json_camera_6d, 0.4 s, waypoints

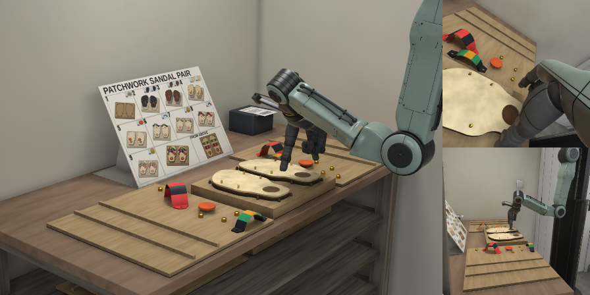R 217 35 1906, -6 94 34, 72 -19 67, 82, tips 20 -13 147, 20 123 149, 8 52 91, -13 48 80. Base. Camera 673, 1 -96 -29
{"arm": {"position": [0.217, 0.035, 1.906], "rotation": [-0.693, -0.287, 0.662, 0.719, -0.194, 0.668], "gripper": 0.082, "thumb": [0.020, -0.013, 0.147], "index": [0.020, 0.123, 0.149], "middle": [0.008, 0.052, 0.091], "ring": [-0.013, 0.048, 0.080]}, "base": [0.000, 0.000, 0.000]}

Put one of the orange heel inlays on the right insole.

{"arm": {"position": [0.219, 0.028, 1.913], "rotation": [-0.757, -0.261, 0.599, 0.651, -0.219, 0.727], "gripper": 0.066, "thumb": [0.020, -0.001, 0.149], "index": [0.020, 0.112, 0.150], "middle": [0.008, 0.052, 0.090], "ring": [-0.013, 0.048, 0.080]}, "base": [0.000, 0.000, 0.000]}
